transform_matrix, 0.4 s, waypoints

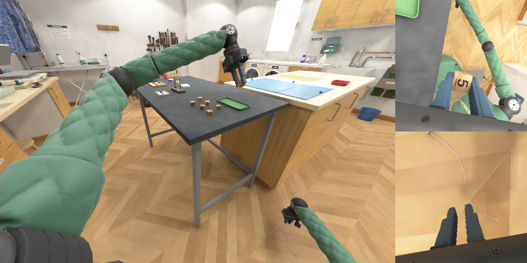R 817 -369 129, 0 0 -100, -26 96 0, 14. L 781 99 1047, -34 -46 -82, -44 -70 56, 24. Camera 145 35 1169, 78 34 -52, 39 -92 0
right matrix: -0.965 -0.263 -0.002 0.817 -0.263 0.965 -0.005 -0.369 0.003 -0.004 -1.000 0.129; gripper: 0.014
left matrix: 0.833 -0.440 -0.336 0.781 -0.552 -0.698 -0.455 0.099 -0.035 0.565 -0.825 1.047; gripper: 0.024

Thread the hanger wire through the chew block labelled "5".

right matrix: -0.965 -0.263 -0.002 0.817 -0.263 0.965 -0.005 -0.369 0.003 -0.004 -1.000 0.091
left matrix: 0.833 -0.440 -0.336 0.781 -0.552 -0.698 -0.455 0.098 -0.035 0.565 -0.825 1.010; gripper: 0.000
